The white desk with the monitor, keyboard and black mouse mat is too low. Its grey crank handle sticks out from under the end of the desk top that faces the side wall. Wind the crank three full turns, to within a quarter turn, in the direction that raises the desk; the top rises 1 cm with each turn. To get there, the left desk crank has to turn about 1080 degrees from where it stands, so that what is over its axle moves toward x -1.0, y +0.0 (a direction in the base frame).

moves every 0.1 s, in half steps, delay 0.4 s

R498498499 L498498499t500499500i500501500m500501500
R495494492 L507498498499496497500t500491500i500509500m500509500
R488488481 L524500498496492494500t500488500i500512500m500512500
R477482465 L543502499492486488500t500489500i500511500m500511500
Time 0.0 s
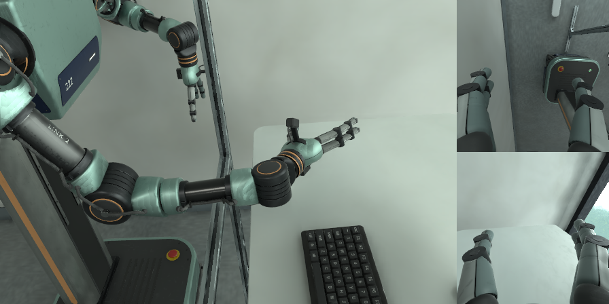C535 R536625449556507582580472448126t500425646i512574647m488574647e424621404 L452652543500600500493500400126t500575645i512426647m488426647e392580593

R465476457 L558502499487482484500t500492500i500511500m500511500
R451472449 L574504498484480481500t500493500i500511500m500511500
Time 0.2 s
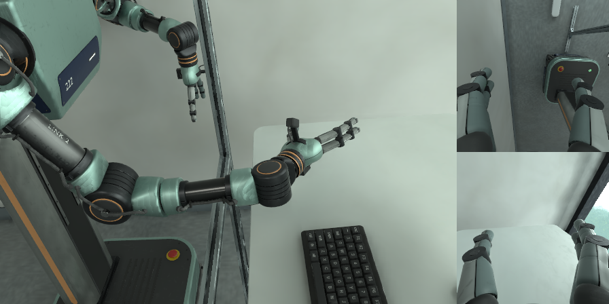C535 R536625449556507582580472448126t500425646i512574647m488574647e424621404 L452652543500600500493500400126t500574646i512427647m488427647e392580593

R440472449 L581506496482478480500t500494500i500511500m500511500
R431474450 L583508495479474481500t500494500i500511500m500511500
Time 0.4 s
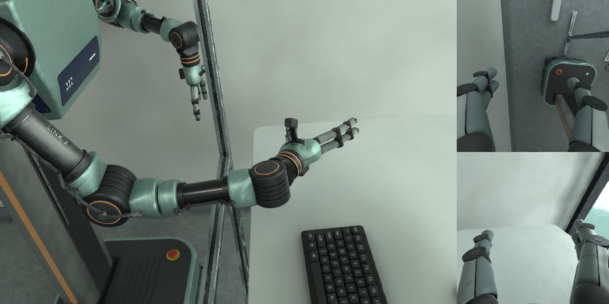C535 R535624447556507582580472448126t500425646i512574647m488574647e423621403 L456653543503600498497498400112t500565646i512436647m488436647e392582592

R426476457 L581508496479474481500t500494500i500511500m500511500
R420480463 L583510495477474481500t500493500i500511500m500511500
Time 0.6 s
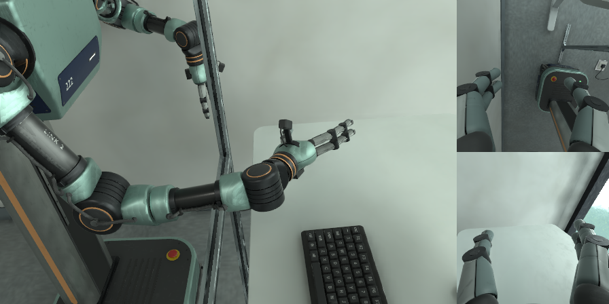C535 R531621442556507582580472448126t500425646i512574647m488574647e420622400 L463653543509599493504493400101t500561646i512442647m488442647e392583592

R415484470 L581510496477474483500t500492500i500504500m500504500
R412490477 L581510496476472484500t500491500i500505500m500505500
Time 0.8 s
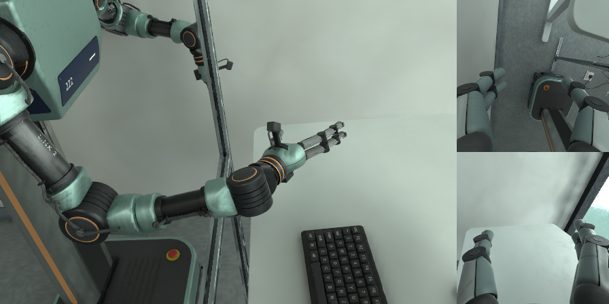C535 R525618436556508582580472448126t500425646i512574647m488574647e414624395 L472654542516598487511485402091t500557646i512449647m488449647e393588589

R415492483 L579512496478472485500t500491500i500504500m500504500
R411496487 L582514493476472484500t500491500
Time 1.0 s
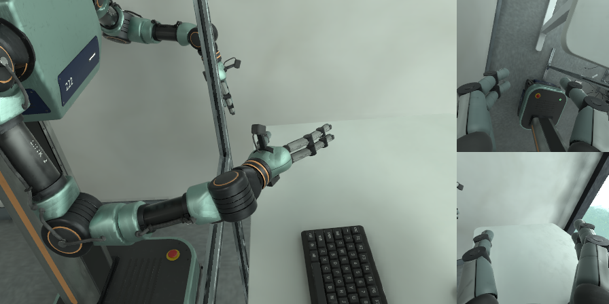C535 R517616432556508582580472447126t500425646i512574647m488574647e408626390 L481655542524595481520476405080t500553646i512456647m488456647e394594585

R411498492 L580512492478474485500t500498499i500505499m500505499
R410502496 L584512493475474486500t500489498i500512498m500512498
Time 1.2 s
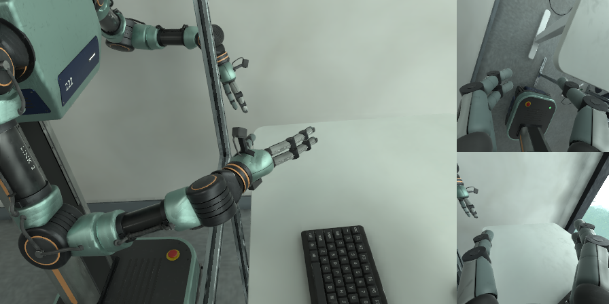C535 R508615429556508582580472447126t500425646i512574647m488574647e399626384 L490656542531592476527467410072t500548646i512459647m488459647e395599581

R411504498 L586514492475472488500t500496500i500503500m500503500
R412506501 L590516494476472491500t500499500i500497500m500497500
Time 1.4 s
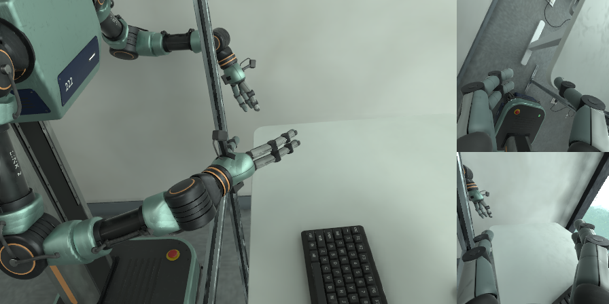C535 R499614427556508582580472447126t500425646i512574647m488574647e390625379 L499658541538588471534458416064t500543646i512461647m488461647e398604577

R411508505 L593518492476472491500i500494501m500494501
R412510507 L596520489476470491500
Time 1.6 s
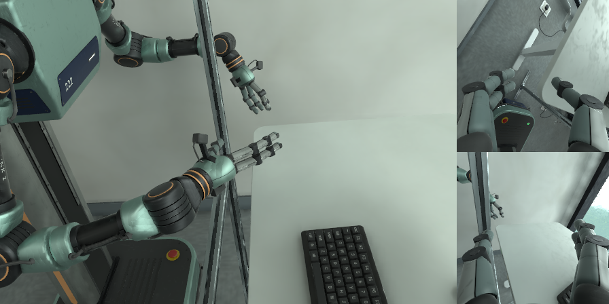C535 R490614427556508582580472447126t500425646i512574647m488574647e381623374 L507659540545583468539449423059t500540646i512464646m488464646e401609572

R410512511 L599520488475470493500
R412514512 L600520489477470498500
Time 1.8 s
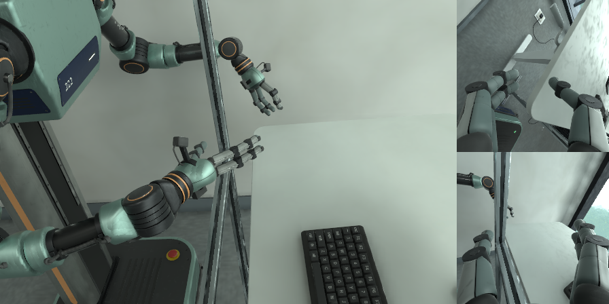C535 R480615427556507582580472447126t500425646i512574647m488574647e371620369 L517661539551578465544441433049t500535645i512468646m488468646e406613566

R413516514 L602522490476470502500
R422516515 L594522489479472505500
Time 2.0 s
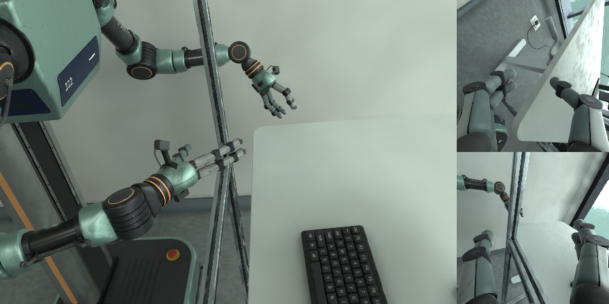C535 R471616427556507582580472447126t500425646i512574647m488574647e363615364 L527663539557573463549434443056t500537645i512464646m488464646e412616560

R428516515 L583520491482474508500
R439514515 L565514493486478510500
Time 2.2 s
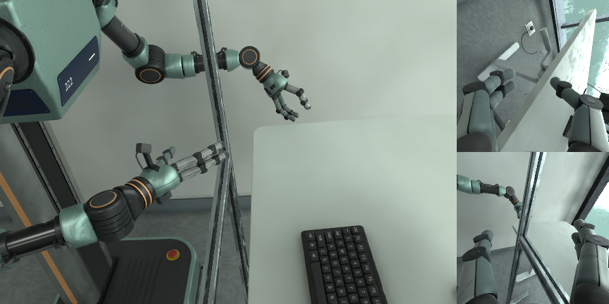C535 R462618428556507582580472447126t500425646i512574647m488574647e354609361 L538665537562569463553428455057t500538645i512464647m488464647e420617554

R453510512 L543508493489482511500
R471506508 L522504498495488509500
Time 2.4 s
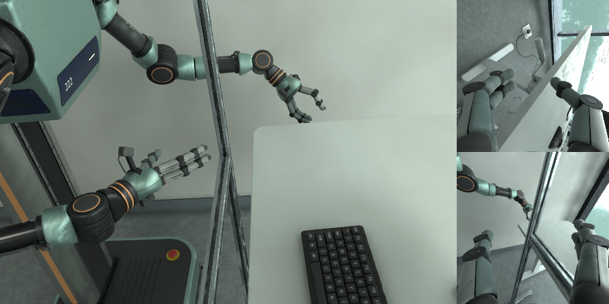C535 R453619430557507582580472447126t500425646i512574647m488574647e347603360 L549668536565566463558425467057t500538645i512464647m488464647e430616548

R486502503 L509500499
hold
